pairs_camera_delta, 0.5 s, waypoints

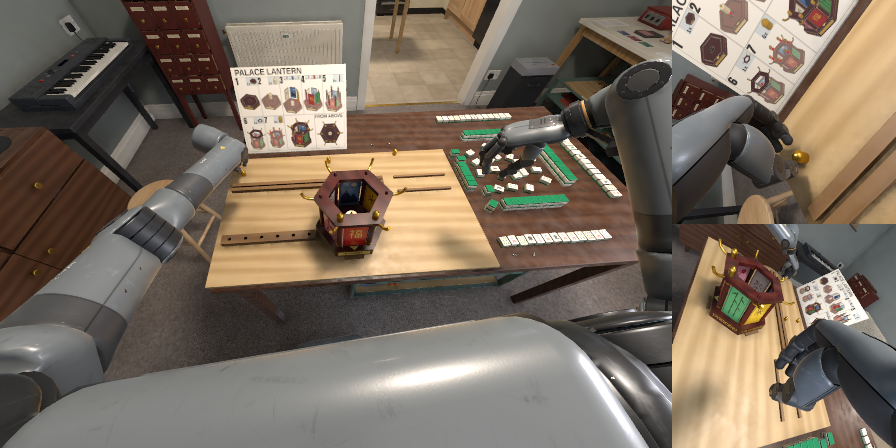R 380 -129 530, 0 52 85, -89 -38 23, 20, tips 17 29 124, 25 65 125, 6 65 125, -13 41 66. L -354 -214 830, -21 50 84, -12 84 -53, 21, tips 16 -28 123, 25 -65 124, 6 -65 124, -13 -40 66. Base. Head -8 58. Camera 647, 0 -54 -84

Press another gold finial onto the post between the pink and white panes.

R: position x=+0 y=+0 z=+0 thumb thumb_x=+0 thumb_y=+0 thumb_z=+0 index index_x=+0 index_y=+0 index_z=+0 middle middle_x=+0 middle_y=-1 middle_z=+0 ring ring_x=+0 ring_y=+0 ring_z=+0 | L: position x=+1 y=+12 z=+22 rotation rx=+0.1 ry=-0.1 rz=+0.0 grip=-12 thumb thumb_x=+0 thumb_y=-6 thumb_z=+0 index index_x=+0 index_y=+5 index_z=+0 middle middle_x=+0 middle_y=+8 middle_z=+0 ring ring_x=+0 ring_y=+0 ring_z=+0 | base forward=+0 left=+0 turn_left=+0.0
